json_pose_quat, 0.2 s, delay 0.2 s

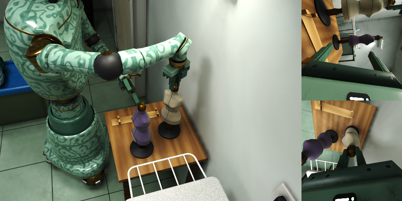R 576 -242 318, 0 0 -100, 76 65 0, 24. L 396 -117 128, 35 -94 -2, -32 -14 94, 110. Base. Camera 428 -1039 1093, 4 68 -74, 100 -3 3
{"right": {"position": [0.576, -0.242, 0.318], "rotation": [0.000, -0.419, -0.908, 0.001], "gripper": 0.024}, "left": {"position": [0.396, -0.117, 0.128], "rotation": [0.657, 0.714, 0.001, 0.242], "gripper": 0.110}, "base": [0.000, 0.000, 0.000]}

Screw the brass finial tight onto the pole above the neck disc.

{"right": {"position": [0.576, -0.244, 0.318], "rotation": [-0.001, -0.425, -0.905, 0.005], "gripper": 0.065}}
